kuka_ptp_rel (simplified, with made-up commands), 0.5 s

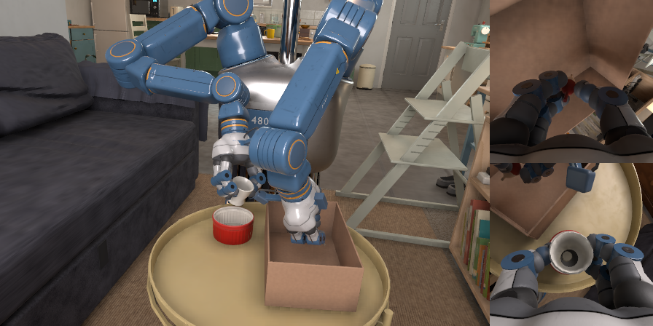R joints 53 100 56 122 28 -68 -53, 456 -31 611, 52 24 -82, 68 -70 22, 28, tips 0 -27 115, 17 26 116, -15 21 117. L joints -3 92 1 45 -36 81 17, 497 126 569, -45 32 -83, -86 8 50, 6, tips 0 15 115, 16 -14 117, -16 -14 116. Torso joints 38. Camera 1154 114 941, -92 -18 -36, -21 98 5

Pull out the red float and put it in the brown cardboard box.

R: PTP_REL {A1 0.64, A2 0.24, A3 -0.54, A4 0.34, A5 -2.14, A6 0.55, A7 0.40}
R: GRIP(13.4)
R: SET_index({index_x -1.8, index_y -0.2, index_z -0.2})
L: PTP_REL {A1 0.01, A2 0.68, A3 -0.06, A4 -1.06, A5 0.05, A6 0.47, A7 -0.25}
L: GRIP(0.0)
L: SET_thumb({thumb_x 0.0, thumb_y 1.6, thumb_z 0.9})
L: SET_index({index_x 1.9, index_y -1.8, index_z 0.9})
L: SET_middle({middle_x -1.0, middle_y -0.7, middle_z 0.8})
